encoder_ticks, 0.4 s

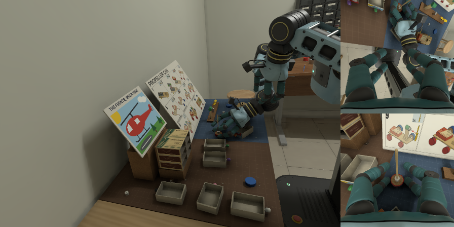R joints 92 -23 -113 73 -146 70 15, 506 231 28, 84 23 -50, 26 -96 0, 25, tips 19 -21 131, 19 20 131, -19 23 131, -19 -24 131. L joints 97 94 -65 128 -59 93 -33, 342 282 201, 16 -37 -91, 24 -88 40, 42, tips 19 28 131, 19 -29 131, -19 -29 131, -19 29 131. Torso joints 564. Base. Camera 405 946 450, 35 -84 -41, -94 -32 -14
3093,1785,760,2878,388,2841,2215,25,19,-21,131,19,20,131,-19,23,131,-19,-24,131,3157,3114,1305,3505,1382,3111,1675,42,19,28,131,19,-29,131,-19,-29,131,-19,29,131,564,0,0,2048

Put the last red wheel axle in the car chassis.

3092,1784,759,2876,389,2841,2214,8,19,-16,129,19,13,129,-19,14,129,-19,-15,129,3157,3113,1305,3504,1382,3112,1676,42,19,28,131,19,-29,131,-19,-29,131,-19,30,131,564,0,0,2048
